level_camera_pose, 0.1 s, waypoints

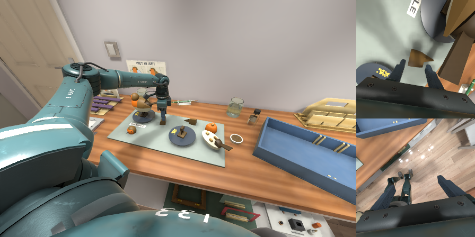R 454 171 -15, 0 100 0, 81 0 -59, 110. L -83 422 557, -1 100 0, 3 0 100, 52. Base. Head 36 39. Camera 490, 0 62 78, 100 0 0
R613543246500600500581500441110 L479606389499600500503500600052 B500500500 E500500

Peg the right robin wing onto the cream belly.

L479608389499600500503500600028 E497500
